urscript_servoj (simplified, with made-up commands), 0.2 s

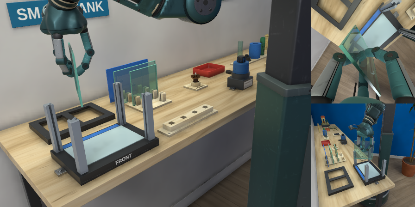R joints -100 34 83 -36 -92 -134, 62 513 1064, 7 1 -100, -72 -69 -6, 0, tips 0 -4 150, 10 6 150, -6 4 148. Torso joints 828. Base. Camera -608 411 1238, 92 -12 -38, -16 -99 -6
servoj([-1.7528, 0.5994, 1.4549, -0.6294, -1.5980, -2.3369])
rq_move(255)
set_thumb([0.000, -0.004, 0.150])
set_index([0.010, 0.006, 0.150])
set_middle([-0.006, 0.004, 0.148])
set_torso([0.828])
set_base([0.000, 0.000, 0.0000])

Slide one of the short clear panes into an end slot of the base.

servoj([-1.8158, 0.6344, 1.4175, -0.5888, -1.5327, -2.4083])
rq_move(205)
set_thumb([0.000, 0.021, 0.132])
set_index([-0.020, -0.012, 0.124])
set_middle([0.020, -0.012, 0.125])
set_base([0.000, 0.000, -0.0003])
